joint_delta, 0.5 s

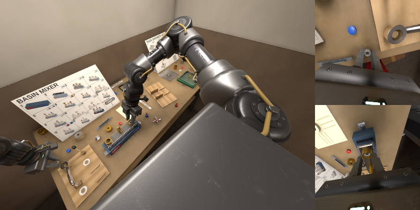R joints 99 30 -120 117 -44 1 75, 442 -124 106, -5 34 -94, -99 -16 0, 31. L joints 93 32 -127 91 -55 2 -143, 533 300 19, 0 0 -100, -93 37 0, 20. Torso joints 754. Base. Camera 108 -48 643, 47 -40 -79, -65 -76 0

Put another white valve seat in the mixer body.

R555573475565471488556504 L609504524604433543543490 B500500500
